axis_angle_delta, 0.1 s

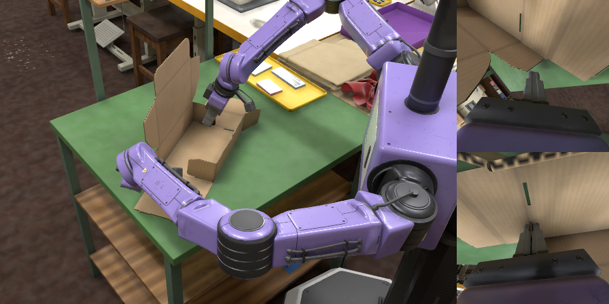R 566 -214 19, 37 -2 -93, 5 100 0, 7. L 662 94 51, 36 -57 -74, 6 80 -60, 0. Base. Camera 226 894 884, 18 -74 -65, -96 -26 3

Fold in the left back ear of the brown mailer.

right position: 0.0 -0.4 -1.6; rotation: -0.25 0.97 0.07 1.4; gripper: 0.0
left position: -1.7 -2.2 -0.2; rotation: 0.91 -0.40 0.09 2.4; gripper: 0.0
base: 0.0 0.0 0.0
